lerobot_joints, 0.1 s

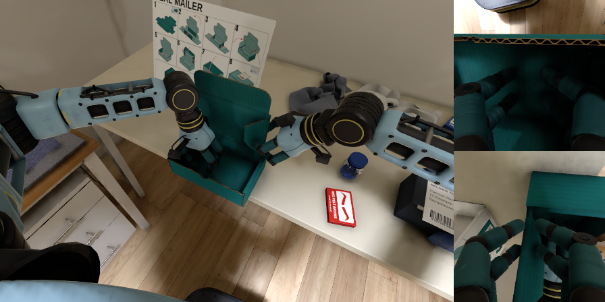R joints 80 32 -86 105 81 -50 -102, 476 59 887, 20 62 -76, -98 15 -14, 10, tips 18 -13 130, 19 14 130, -19 14 130, -19 -17 130. L joints 70 59 -81 110 86 -79 -50, 432 201 802, -3 -18 -98, 16 97 -19, 30, tips 18 23 131, 19 -23 131, -19 -23 131, -19 23 131. Torso joints 609. Base. Head 20 52. Camera 119 24 1302, 58 21 -79, 34 -94 0
{"right_j1.pos": 79.8, "right_j2.pos": 32.0, "right_j3.pos": -86.3, "right_j4.pos": 104.7, "right_j5.pos": 80.9, "right_j6.pos": -49.8, "right_j7.pos": -101.7, "right_grip.pos": 9, "right_thumb_x.pos": 18.4, "right_thumb_y.pos": -12.8, "right_thumb_z.pos": 129.9, "right_index_x.pos": 18.6, "right_index_y.pos": 13.6, "right_index_z.pos": 129.9, "right_middle_x.pos": -18.6, "right_middle_y.pos": 13.8, "right_middle_z.pos": 130.3, "right_ring_x.pos": -18.6, "right_ring_y.pos": -16.9, "right_ring_z.pos": 130.4, "left_j1.pos": 70.2, "left_j2.pos": 59.5, "left_j3.pos": -81.0, "left_j4.pos": 110.0, "left_j5.pos": 86.4, "left_j6.pos": -78.8, "left_j7.pos": -50.3, "left_grip.pos": 27, "left_thumb_x.pos": 18.5, "left_thumb_y.pos": 23.2, "left_thumb_z.pos": 131.3, "left_index_x.pos": 18.6, "left_index_y.pos": -22.6, "left_index_z.pos": 131.1, "left_middle_x.pos": -18.6, "left_middle_y.pos": -22.6, "left_middle_z.pos": 131.1, "left_ring_x.pos": -18.6, "left_ring_y.pos": 23.3, "left_ring_z.pos": 131.1, "t1.pos": 608.8, "forward.pos": 0.0, "left.pos": 0.0, "turn_left.pos": 0.0, "pan.pos": 20.1, "tilt.pos": 52.0}

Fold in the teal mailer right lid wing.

{"right_j1.pos": 79.8, "right_j2.pos": 30.9, "right_j3.pos": -86.3, "right_j4.pos": 103.1, "right_j5.pos": 81.2, "right_j6.pos": -49.8, "right_j7.pos": -102.2, "right_grip.pos": 1, "right_thumb_x.pos": 18.4, "right_thumb_y.pos": -8.9, "right_thumb_z.pos": 129.0, "right_index_x.pos": 18.6, "right_index_y.pos": 8.2, "right_index_z.pos": 127.9, "right_middle_x.pos": -18.6, "right_middle_y.pos": 6.4, "right_middle_z.pos": 127.8, "right_ring_x.pos": -18.6, "right_ring_y.pos": -8.7, "right_ring_z.pos": 127.9, "left_j1.pos": 68.7, "left_j2.pos": 59.7, "left_j3.pos": -81.5, "left_j4.pos": 109.0, "left_j5.pos": 86.4, "left_j6.pos": -76.7, "left_j7.pos": -51.8, "left_grip.pos": 35, "left_thumb_x.pos": 18.5, "left_thumb_y.pos": 32.2, "left_thumb_z.pos": 133.3, "left_index_x.pos": 18.6, "left_index_y.pos": -22.9, "left_index_z.pos": 131.1, "left_middle_x.pos": -18.6, "left_middle_y.pos": -23.6, "left_middle_z.pos": 131.3, "left_ring_x.pos": -18.6, "left_ring_y.pos": 33.9, "left_ring_z.pos": 133.2, "t1.pos": 607.8, "forward.pos": 0.0, "left.pos": 0.0, "turn_left.pos": 0.0, "pan.pos": 20.1, "tilt.pos": 52.0}
